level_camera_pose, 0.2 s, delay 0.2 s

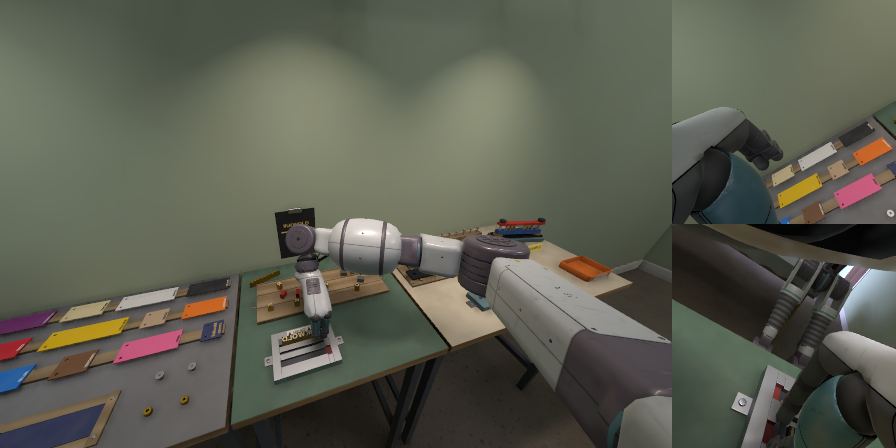R -43 556 407, 0 100 -2, 19 -2 -98, 4, tips 21 39 153, 24 73 155, 9 54 89. L -508 120 182, 0 100 0, 35 0 -94, 119, tips 22 14 152, 30 -130 154, 6 -130 154. Camera 597, 0 48 88, 100 0 0
R489639352500600498519498402004t500500500i500500500m500500500 L373530295500600500535500406119t500500500i500500500m500500500

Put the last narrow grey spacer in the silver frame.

R489639351501600498519497402000t500503499i500498499m500500501
